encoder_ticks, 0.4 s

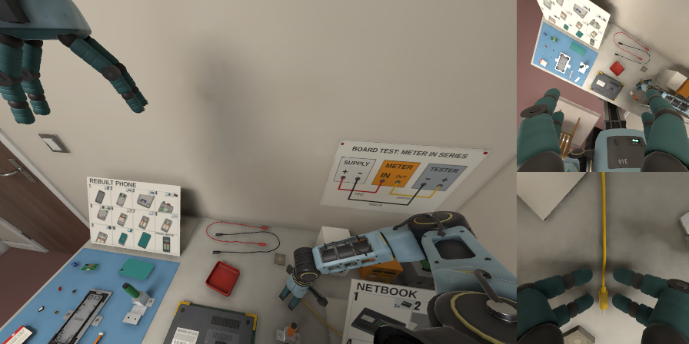R joints 53 60 -104 115 49 -59 -44, 304 -234 820, 0 0 -100, -39 92 0, 22, tips 19 -19 109, 19 19 109, -19 19 109, -19 -20 109. L joints 146 8 -123 45 -36 115 -57, 472 121 1464, 0 0 -100, 0 -100 0, 112, tips 19 66 131, 19 -66 131, -19 -66 131, -19 66 131. Torso joints 828. Base. Camera 135 -30 1542, 75 -27 -61, -34 -94 0
2648,2734,860,3354,2600,1378,1545,22,19,-19,109,19,19,109,-19,19,109,-19,-20,109,3706,2140,650,2562,1633,3361,1398,112,19,66,131,19,-66,131,-19,-66,131,-19,66,131,828,0,0,2048

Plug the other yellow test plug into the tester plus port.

2635,2719,858,3327,2593,1394,1546,22,19,-19,109,19,19,109,-19,19,109,-19,-19,109,3704,2138,649,2558,1633,3362,1396,112,19,66,131,19,-66,131,-19,-66,131,-19,66,131,828,0,0,2048
